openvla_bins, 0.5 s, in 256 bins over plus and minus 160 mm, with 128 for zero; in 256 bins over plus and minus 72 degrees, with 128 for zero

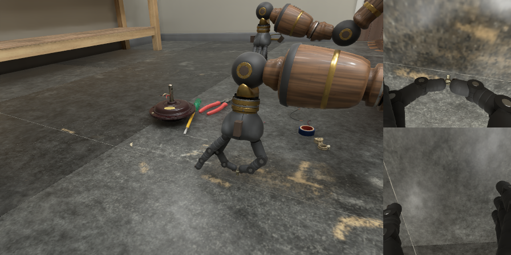R 338 -308 1199, 5 90 43, -50 40 -77, 126, tips 0 -75 145, 23 74 147, 0 74 147, -23 74 147. L 107 104 583, -7 96 27, 90 17 -39, 4, tips 0 13 129, 23 -93 137, 0 -9 130, -23 -89 139. Camera 374, -6 -90 -43

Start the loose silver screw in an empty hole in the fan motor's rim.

128 128 128 128 128 128 255 128 128 128 128 128 128 128 128 128 128 128 128 127 112 121 128 128 128 1 128 128 128 128 128 128 128 128 128 128 129 129
